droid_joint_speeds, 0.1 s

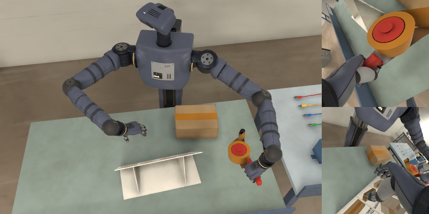R joints 92 37 -95 94 130 -82 -86, 444 -100 1019, -1 1 -100, -74 67 2, 65, tips 15 7 125, 21 87 125, 4 87 125, -12 87 122, -28 88 109. L joints 59 62 -52 64 89 -88 -80, 526 517 933, -5 36 -93, -22 91 36, 0, tips 40 -74 92, 19 -35 76, 5 -33 74, -11 -31 74, -20 -30 77. Torso joints 721. Base. Camera 1204 225 2273, -60 -14 -79, -17 98 -4

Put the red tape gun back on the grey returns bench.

[0.00, -0.01, 0.00, -0.02, 0.00, -0.01, -0.01, 0.33, 0.000, 0.000, 0.000, 0.000, 0.000, 0.000, 0.000, 0.000, 0.000, 0.000, 0.000, 0.000, 0.000, 0.000, 0.000, -0.13, -0.17, -0.03, -0.21, -0.07, 0.19, -0.11, 1.00, 0.000, 0.000, 0.000, 0.000, 0.000, 0.000, 0.000, 0.000, 0.000, 0.000, 0.000, 0.000, 0.000, 0.000, 0.000, -0.002, 0.000, 0.000, 0.00]
